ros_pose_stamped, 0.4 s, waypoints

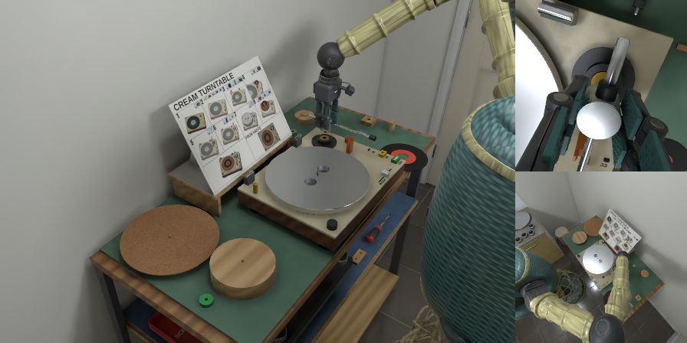R 683 -335 190, 0 0 -100, -2 -100 0, 36. Base. Camera -1 925 1042, 49 -63 -60, -79 -61 -1
pose: {position: {x: 0.6826, y: -0.3347, z: 0.1903}, orientation: {x: 1.000, y: -0.009, z: -0.001, w: 0.002}}
gripper: {position: 0.0357}
base: {forward: 0.0000, left: 0.0000, turn_left: 0.000}

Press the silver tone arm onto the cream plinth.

pose: {position: {x: 0.6833, y: -0.3358, z: 0.1760}, orientation: {x: 1.000, y: -0.009, z: -0.001, w: -0.002}}
gripper: {position: 0.0000}
